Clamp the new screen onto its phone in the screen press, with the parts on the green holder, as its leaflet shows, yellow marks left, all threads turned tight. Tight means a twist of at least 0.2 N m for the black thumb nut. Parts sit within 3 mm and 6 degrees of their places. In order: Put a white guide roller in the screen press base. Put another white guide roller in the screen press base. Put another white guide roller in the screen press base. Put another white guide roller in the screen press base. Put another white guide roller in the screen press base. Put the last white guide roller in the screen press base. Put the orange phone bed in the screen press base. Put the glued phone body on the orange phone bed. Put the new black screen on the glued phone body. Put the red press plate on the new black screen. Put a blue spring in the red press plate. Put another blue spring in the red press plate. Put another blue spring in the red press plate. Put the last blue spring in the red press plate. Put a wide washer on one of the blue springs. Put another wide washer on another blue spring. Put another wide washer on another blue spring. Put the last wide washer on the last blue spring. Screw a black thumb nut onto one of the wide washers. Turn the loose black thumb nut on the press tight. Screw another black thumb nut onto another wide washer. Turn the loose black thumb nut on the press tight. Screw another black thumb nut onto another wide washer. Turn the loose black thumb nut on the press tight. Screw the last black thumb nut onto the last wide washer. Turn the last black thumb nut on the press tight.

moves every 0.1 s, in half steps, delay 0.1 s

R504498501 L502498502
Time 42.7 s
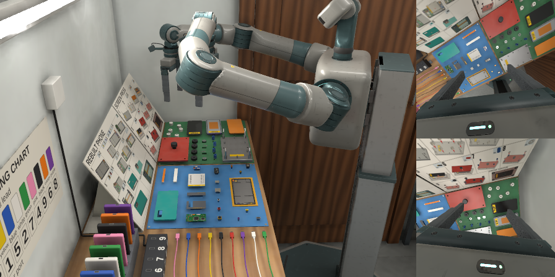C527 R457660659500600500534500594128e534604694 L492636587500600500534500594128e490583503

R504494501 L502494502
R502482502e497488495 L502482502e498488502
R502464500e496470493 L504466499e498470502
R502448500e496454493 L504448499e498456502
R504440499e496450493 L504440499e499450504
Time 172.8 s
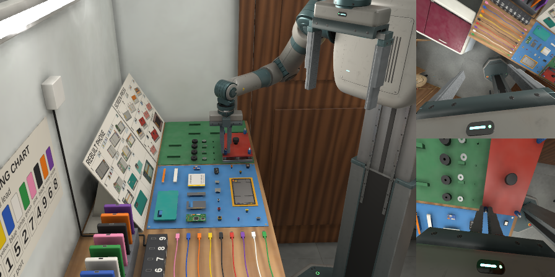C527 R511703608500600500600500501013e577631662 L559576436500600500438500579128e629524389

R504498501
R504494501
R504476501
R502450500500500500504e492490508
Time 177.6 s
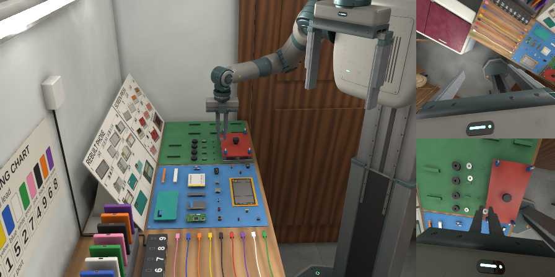C527 R510694620499600500600501501016e581624668 L559576436500600500438500579128e629524389

R610502459
R594504464
R575506471
R549510481
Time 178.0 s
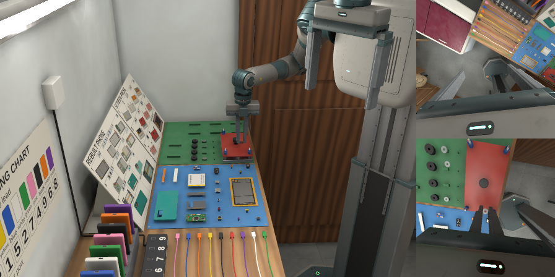C527 R530694612499600500600501501016e596626666 L559576436500600500438500579128e628524389

R526514490
R512512497
hold
hold
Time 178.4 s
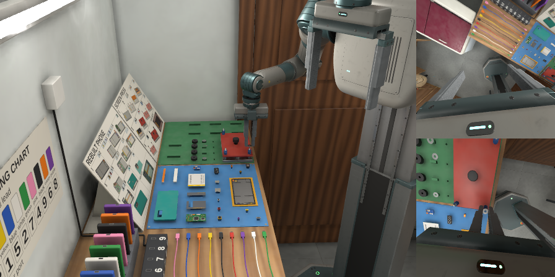C527 R536696610500600500600500501016e600626665 L559576436500600500438500579128e628524389

hold
R502500502
R502504502
R502510502
R502514500
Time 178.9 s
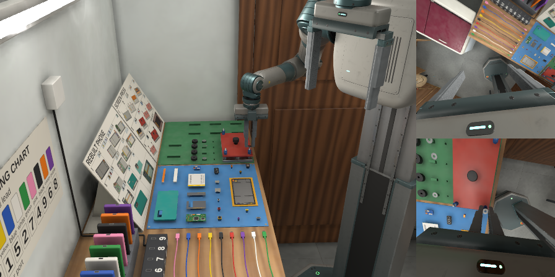C527 R536697610500600500600500501016e601626665 L559576436500600500438500579128e628524389

R502516500
R502514500
R502510502
hold
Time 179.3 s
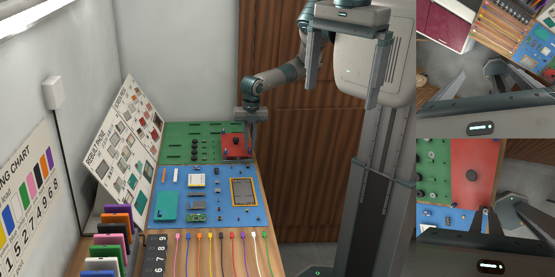C527 R536700610500600500600500501016e601627664 L559576436500600500438500579128e628524389

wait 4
R500500502
hold
hold
R500500502500500500511
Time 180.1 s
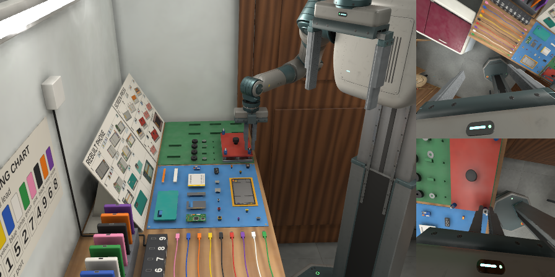C527 R536701610500600500600500501016e601627664 L559576436500600500438500579128e628524389

hold
hold
hold
R502486500
R502466500
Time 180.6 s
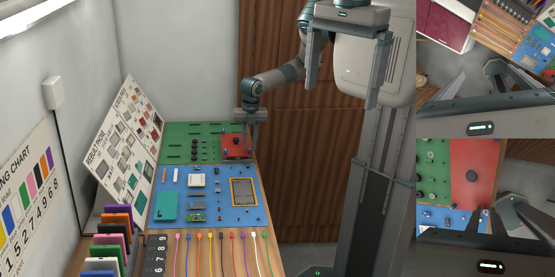C527 R536701610500600500600500501027e601627664 L559576436500600500438500579128e628524389

R495442505500500502503e489484513
R483422514e476476520
R458424532500500500500e459472526
R433446550
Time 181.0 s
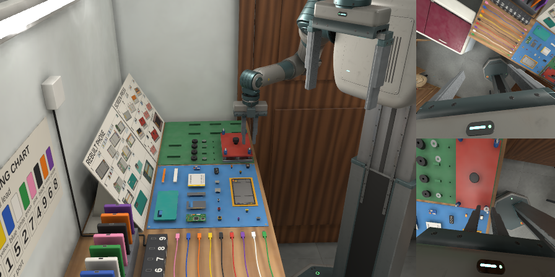C527 R534692611499600500600501501030e599624666 L559576436500600500438500579128e628524389

R414474563
R405494569
R401506570
R403516569
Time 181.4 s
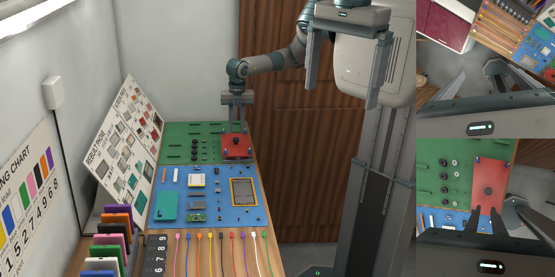C527 R520686621500600500600500501030e589619671 L559576436500600500438500579128e629524389

R404524567e443498501
R408532564e443502494
R414542563e445506492
R423554557e446508490
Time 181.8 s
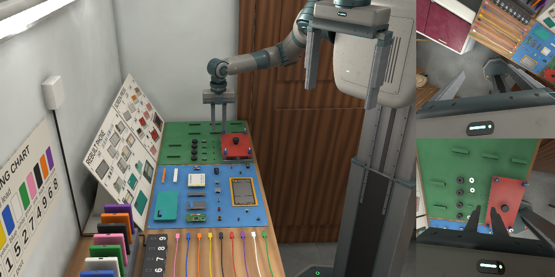C527 R503690633501600499600499501030e579618672 L559576436500600500438500579128e629524389

R438560545e456514485
R460560530e470518484
R481552515
R495540505
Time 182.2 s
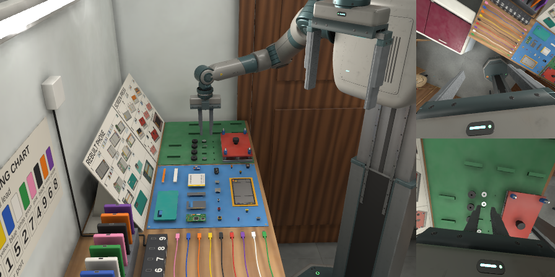C527 R491700642501600499600499501030e570620670 L559576436500600500438500579128e629524389

R500524502
hold
hold
hold
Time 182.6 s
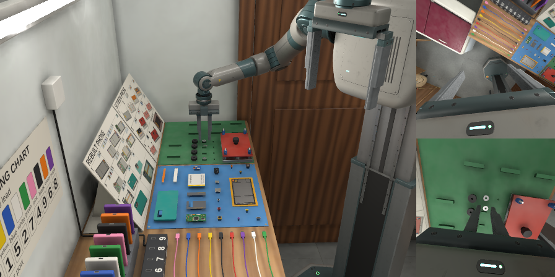C527 R490706643500600500600500501030e569622668 L559576436500600500438500579128e629524389

hold
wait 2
R503496497
hold
hold
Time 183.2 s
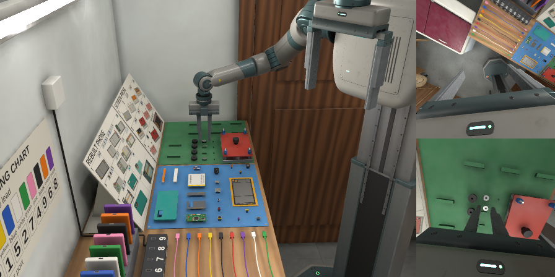C527 R490706643500600500600500501030e569622668 L559576436500600500438500579128e629524389

hold
R504502499500500500497
R506508499
R506520499
R504530499
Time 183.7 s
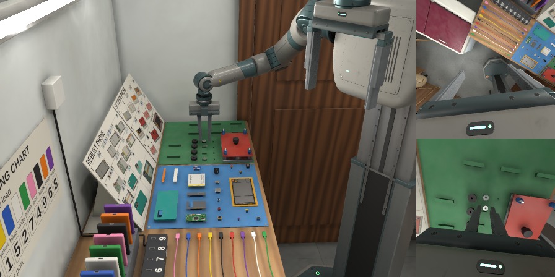C527 R490707643500600500600500501027e569622668 L559576436500600500438500579128e629524389

R504532499
R504528501
R502518500
R502510500
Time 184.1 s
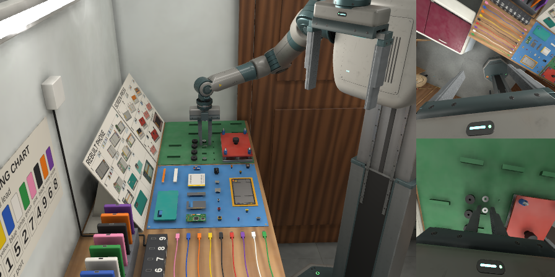C527 R490712643500600500600500501027e569624667 L559576436500600500438500579128e629524389

hold
hold
R502500500500500500473
hold
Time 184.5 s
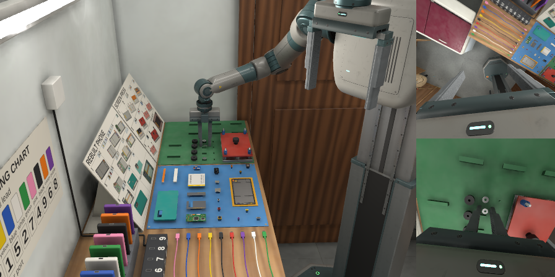C527 R490714643500600500600500501025e569625666 L559576436500600500438500579128e629524389

hold
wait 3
R504476499
R504450501500502500500e507486511
R511416504500514500500e516480517
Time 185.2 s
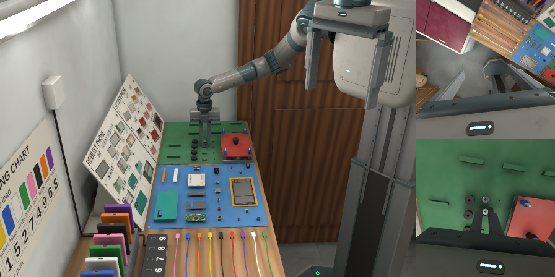C527 R490713643500600500600500501016e569624667 L559576436500600500438500579128e629524389

R524400507500528500500
R555404516500538500500
R587422523500542500500
R612442532500542500500
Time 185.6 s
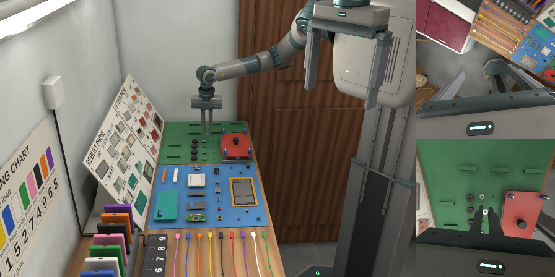C527 R494697644499600500599501487016e575621670 L559576436500600500438500579128e629524389

R621454536500542500500e623496499
R623464538500542498500e627498490
R623476536500544498500e628504477
R619494535500544498500e629528452
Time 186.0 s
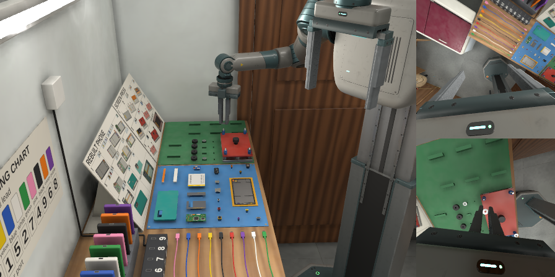C527 R514688649499600500593501462016e597619670 L559576436500600500438500579128e629524389

R610512532500542500500e620538440
R585534522502542500500e589542441
R555546514502540498500e555536453
R526546506502528498500
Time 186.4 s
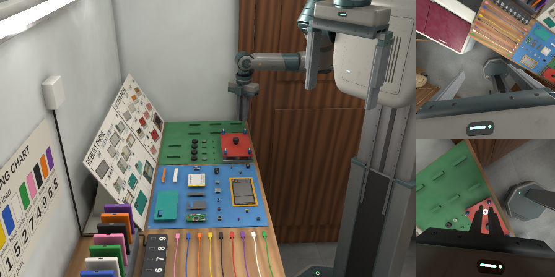C527 R533690655499600500579501439016e619624661 L559576436500600500438500579128e628524389

R511534504
R505520503
R502506502
hold
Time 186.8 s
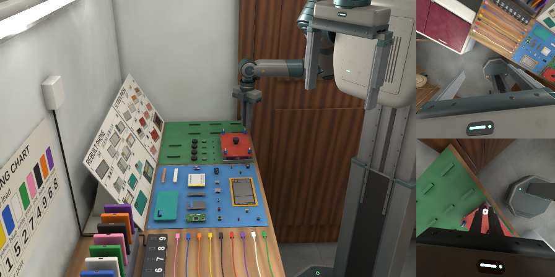C527 R536696655500600500571500430016e621628656 L559576436500600500438500579128e628524389

hold
hold
R502502500
R500506500
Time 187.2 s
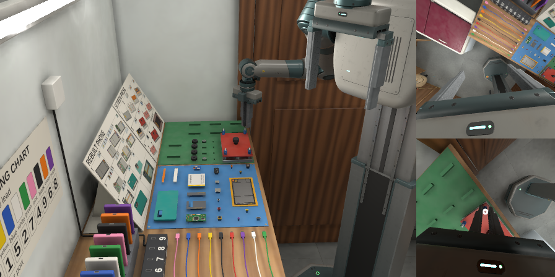C527 R536697656500600500571500430016e621628656 L559576436500600500438500579128e628524389

R500512500
R502514500498500502500
R502516500
R502514502
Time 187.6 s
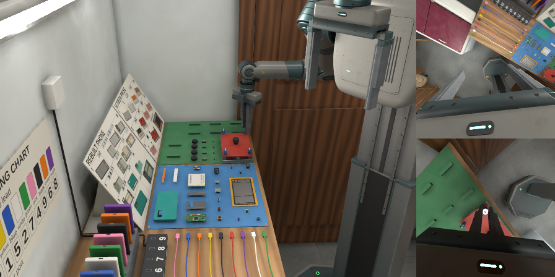C527 R536699655500600500571500430016e621629656 L559576436500600500438500579128e628524389

R502510502
hold
hold
hold
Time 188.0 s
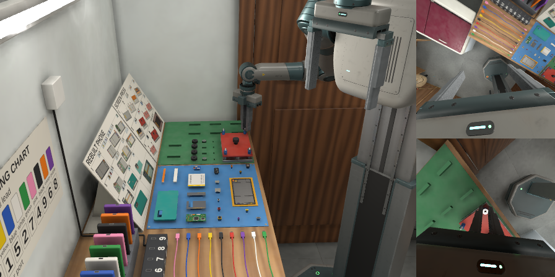C527 R536701656499600500571500430016e622629655 L559576436500600500438500579128e628524389

hold
R502498500
R502498500500500500511
hold
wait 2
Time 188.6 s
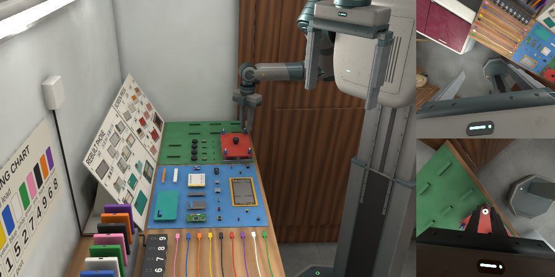C527 R536701655499600500571500430027e621629655 L559576436500600500438500579128e628524389

R502488500
R502468500
R490446500500508500503e487492513
R469430497500520500500e462502515
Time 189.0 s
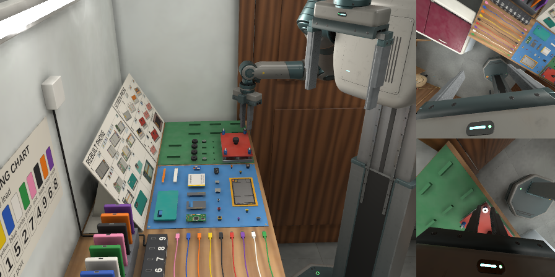C527 R536696655499600500570500429028e621628657 L559576436500600500438500579128e628524389

R439438493500532500500e429520512
R409460490500538500500e399534507
R391486488500542498500e380524515
R382502486500542500500e376506522
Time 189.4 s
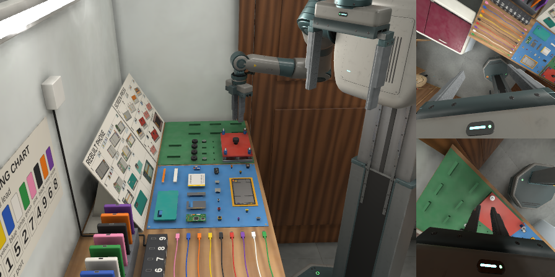C527 R524688654499600500556500417030e611631658 L559576436500600500438500579128e628524389

R384512487500542500500e380486529
R386522487500540500500e384496514
R395534487500540502500
R403546489500540502500
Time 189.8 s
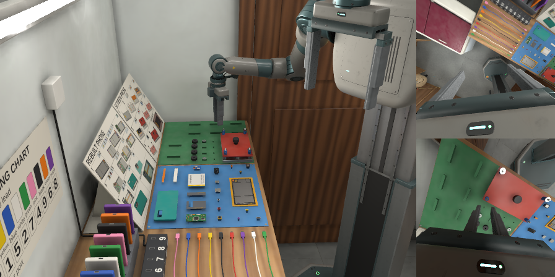C527 R503691652500600500533500406030e589631662 L559576436500600500438500579128e628524389

R424554491500540502500
R451558493500540502500
R476552495500532502500
R494540499502520502500
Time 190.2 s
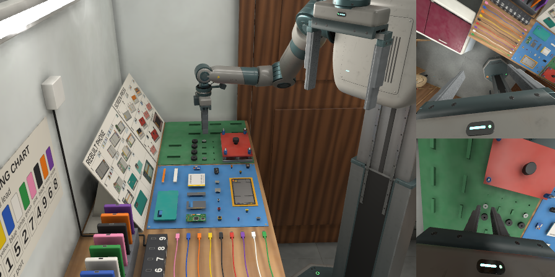C527 R489701651500600500508500400030e575637657 L559576436500600500438500579128e629524389

R500524500
hold
hold
hold
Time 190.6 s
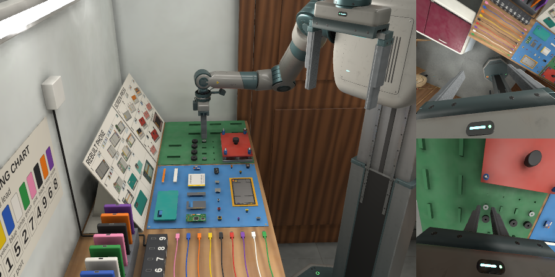C527 R489706651500600501502501400030e574640654 L559576436500600500438500579128e629524389

hold
R504502499498500500497
R504508499
R504516499
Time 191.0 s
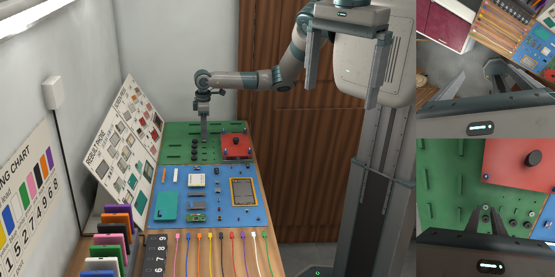C527 R489706651500600500502500400027e574640654 L559576436500600500438500579128e629524389

R502522500e499512488
R502522500
R502518500
R502512500
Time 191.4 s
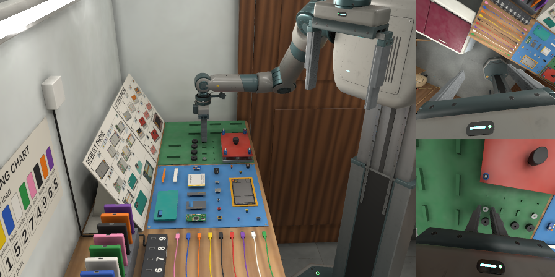C527 R489711651500600500502500400027e574641653 L559576436500600500438500579128e629524389

hold
hold
hold
R502498500500500502473
hold
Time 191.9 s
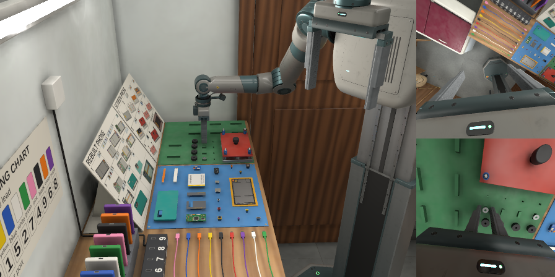C527 R489712651500600500502500400027e574642652 L559576436500600500438500579128e629524389

hold
hold
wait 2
R504476501
R511452502
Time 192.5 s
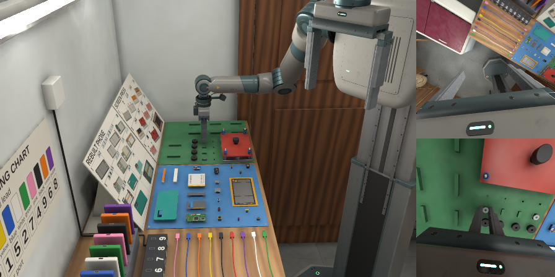C527 R489712651499600500502500400017e574642652 L559576436500600500438500579128e629524389

R526422504
R547410510e536454549
R575422514e561452550
R592446516
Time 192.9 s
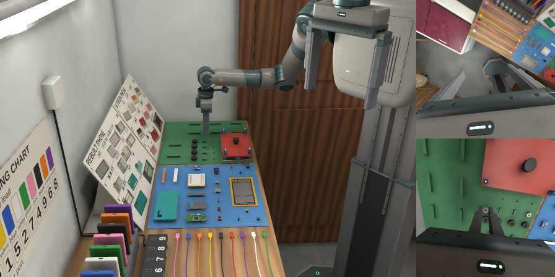C527 R492701651499600500502500400017e578638657 L559576436500600500438500579128e629524389

R592478516
R577498513500500498500
R551512509
R530516504
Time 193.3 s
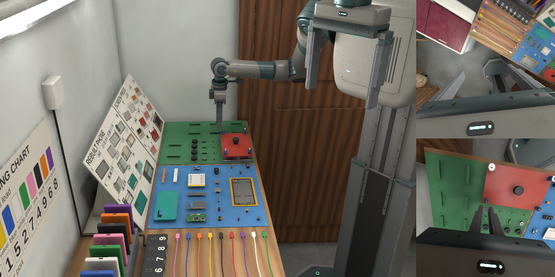C527 R507695654499600500502500400017e593633661 L560576436500600500438500579128e629524389

hold
hold
hold
hold
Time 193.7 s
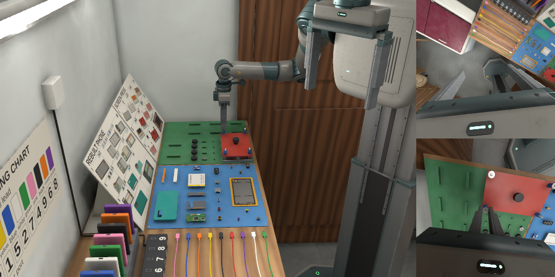C527 R511697654500600500503500400017e596633661 L559576436500600500438500579128e628524389

hold
R504502499
R502506500
R502510500
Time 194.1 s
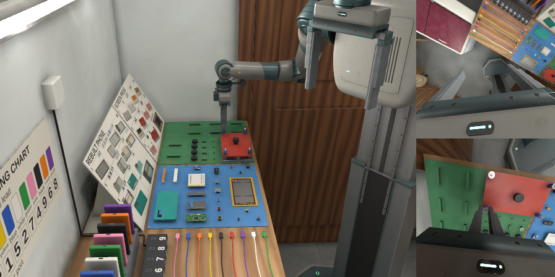C527 R511697654500600500502500400017e596633661 L559576436500600500438500579128e628524389

R502512500
R502514500
R502514502
hold
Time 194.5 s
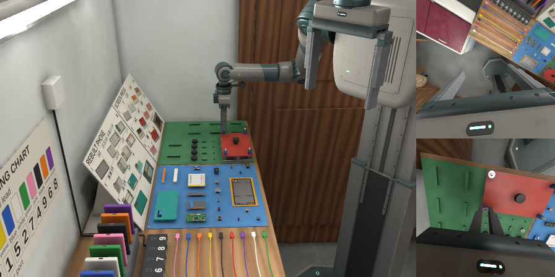C527 R511700654500600500502500400017e596633660 L559576436500600500438500579128e628524389

hold
R504500499
hold
hold
R502498500500500500510
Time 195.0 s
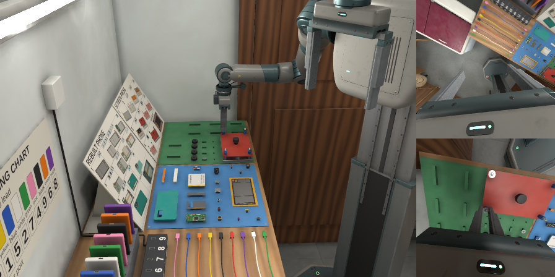C527 R511701654499600500502500400017e596634660 L559576436500600500438500579128e629524389

hold
hold
hold
R502486500
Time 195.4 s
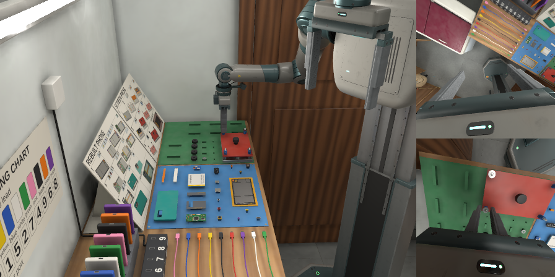C527 R511701654500600500502500400027e596634660 L559576436500600500438500579128e628524389

R502464500
R498438492500500500503e490488510
R490418476e477482516
R477424446e455470529
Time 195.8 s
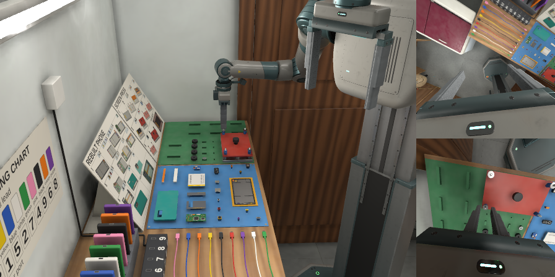C527 R510694654500600500502500400030e596632661 L559576436500600500438500579128e628524389

R462448416e432472526
R454478396e415474523
R448500387e406492503
R448518387e403494497
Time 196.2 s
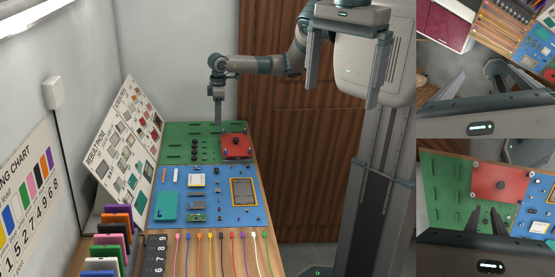C527 R503686639500600501502501400030e585628665 L559576436500600500438500579128e628524389

R450532388e403500489
R454544398e413512477
R459556409
R469564427
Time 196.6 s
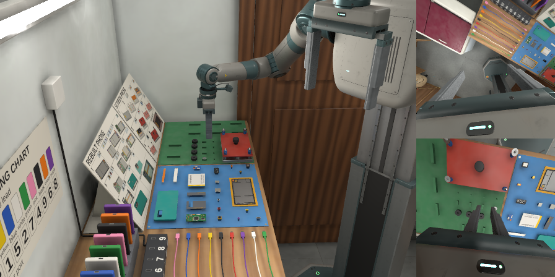C527 R493692620500600501502501400030e568628664 L559576436500600500438500579128e628524389

R481566451
R492556473
R497540488
R501524496
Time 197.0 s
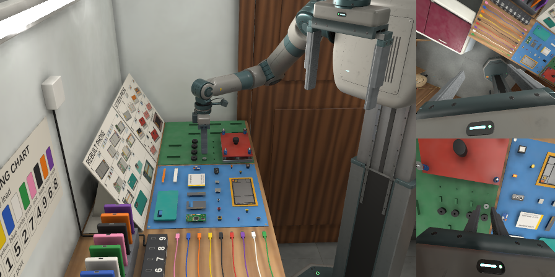C527 R489704611500600501502501400030e561634657 L559576436500600500438500579128e629524389

hold
hold
hold
R502510500
R502522500
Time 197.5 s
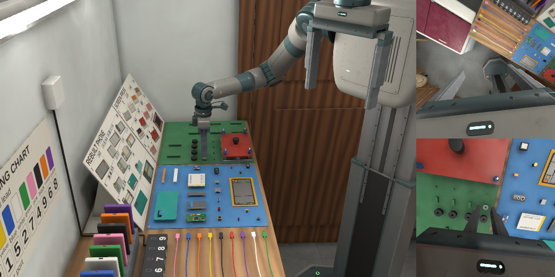C527 R489706611500600500502500400030e561635656 L559576436500600500438500579128e629524389

R502528500
R500524500
R502516500
R502508500
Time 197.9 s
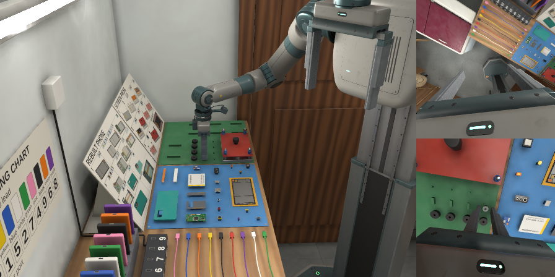C527 R489711611500600500502500400030e562636655 L559576436500600500438500579128e629524389

hold
hold
hold
R502498500498500500470
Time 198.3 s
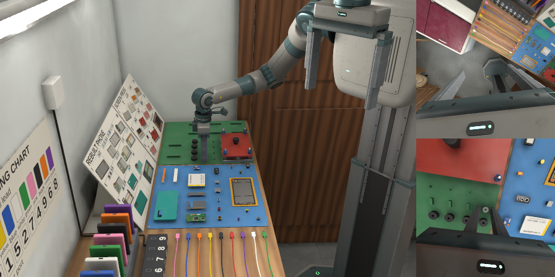C527 R489712611500600500502500400030e562637655 L559576436500600500438500579128e629524389

hold
hold
hold
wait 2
R504476501
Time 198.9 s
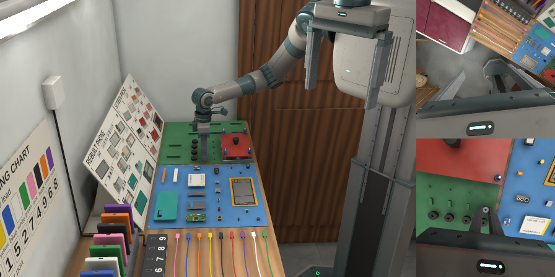C527 R489712611500600499502499400017e562637655 L559576436500600500438500579128e629524389

R510452500500498500500
R526422498500486500500e502472526
R548410495502474500500
R574422493500466500500
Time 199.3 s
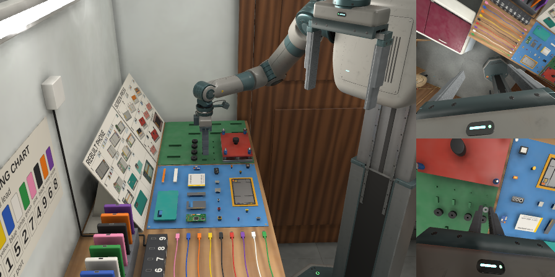C527 R491703611499600499507499400017e563634657 L559576436500600500438500579128e629524389

R594448491500464500500
R594476491500464498500
R580496492500466498500
R550510495500476498500
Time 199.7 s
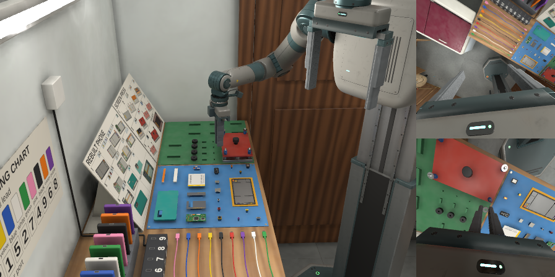C527 R506694609499600500529500404017e570627665 L559576436500600500438500579128e629524389

R526516496
R510512498
R504506499
hold
